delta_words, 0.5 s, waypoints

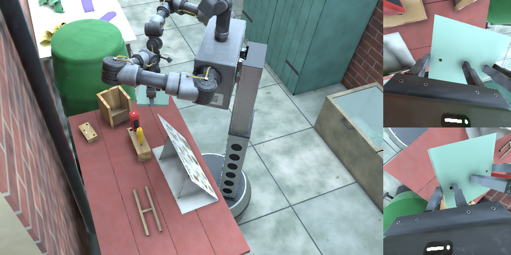R -154 1371 1520, -1 89 -47, 0 -47 -89, 29. L -155 1369 1395, 0 99 13, 0 -13 99, 79. Base. Camera 1576, 3 75 66, 100 -4 0

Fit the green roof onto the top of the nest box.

R left 45 up 13 near 17 tipnear 2 cw 18 close 3 L left 80 up 13 away 8 tipaway 2 cw 18 close 3 B500500500
